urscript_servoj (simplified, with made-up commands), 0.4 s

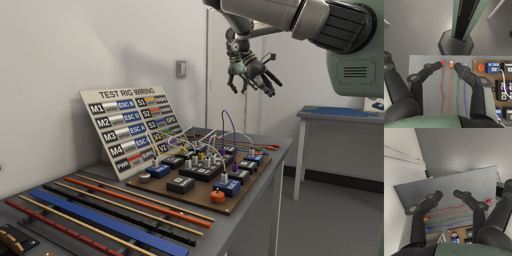R joints 113 -17 -145 41 -80 53 -59, 658 -63 233, -1 -23 -97, -96 -28 8, 21, tips 0 -20 145, 23 102 129, 0 19 146, -23 103 129. L joints 114 29 -109 108 -64 52 104, 381 53 242, -52 -25 -81, -34 94 -7, 23, tips 0 21 145, 23 -103 129, 0 -20 146, -23 -102 129. Torso joints 722. Base. Camera -239 940 317, 77 -60 -21, -61 -79 0
right: servoj([1.9805, -0.2998, -2.5259, 0.7223, -1.3892, 0.9192, -1.0362])
right: rq_move(212)
right: set_thumb([0.000, -0.020, 0.145])
right: set_index([0.023, 0.102, 0.129])
right: set_middle([0.000, 0.019, 0.146])
right: set_ring([-0.023, 0.103, 0.129])
left: servoj([1.9970, 0.5066, -1.9101, 1.8875, -1.1212, 0.9049, 1.8104])
left: rq_move(208)
left: set_thumb([0.000, 0.021, 0.145])
left: set_index([0.023, -0.103, 0.129])
left: set_middle([0.000, -0.020, 0.146])
left: set_ring([-0.023, -0.102, 0.129])
set_torso([0.722])
set_base([0.000, 0.000, 0.0000])

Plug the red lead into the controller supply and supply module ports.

right: servoj([2.0147, -0.2822, -2.4701, 0.8462, -1.3213, 0.7676, -1.0903])
right: rq_move(207)
right: set_thumb([0.000, -0.022, 0.145])
right: set_ring([-0.023, 0.102, 0.129])
left: servoj([1.9037, 0.4724, -1.9669, 1.7821, -1.1021, 0.9391, 1.7175])
left: rq_move(207)
left: set_middle([0.000, -0.020, 0.147])
